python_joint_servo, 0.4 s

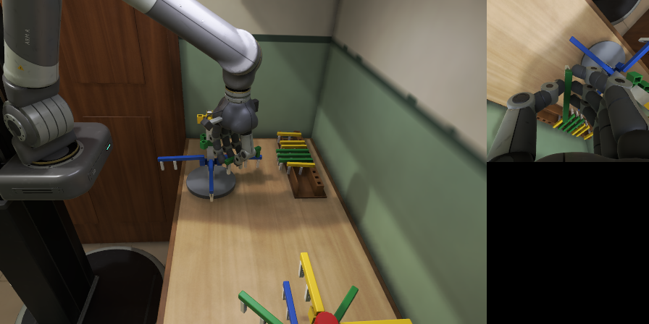R joints 30 17 28 108 -23 68 -146, 546 -27 216, -1 8 -100, -59 80 7, 6, tips 0 -16 175, 30 14 178, 0 14 178, -30 13 178. Torso joints 725. Base. Camera 514 -698 675, 7 81 -58, 100 -6 4
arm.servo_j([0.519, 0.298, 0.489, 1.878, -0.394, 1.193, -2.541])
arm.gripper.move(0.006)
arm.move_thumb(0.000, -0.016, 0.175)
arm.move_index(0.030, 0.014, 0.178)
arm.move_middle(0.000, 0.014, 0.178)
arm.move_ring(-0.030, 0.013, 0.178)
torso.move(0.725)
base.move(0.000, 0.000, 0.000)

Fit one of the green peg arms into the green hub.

arm.servo_j([0.606, 0.018, 0.535, 2.137, -0.258, 1.225, -2.850])
arm.gripper.move(0.000)
arm.move_thumb(0.000, 0.005, 0.165)
arm.move_index(0.030, 0.003, 0.174)
arm.move_middle(0.000, 0.002, 0.173)
arm.move_ring(-0.030, 0.002, 0.173)
